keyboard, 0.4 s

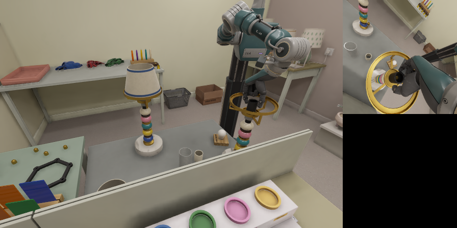R 321 311 596, 7 99 -16, -41 17 90, 30, tips 15 16 124, 15 78 126, 7 44 74, -10 40 64, -22 39 59. Base. Camera 659, -1 52 86, 100 1 0

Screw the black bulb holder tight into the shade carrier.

> f1 q8 ring 0 0 1
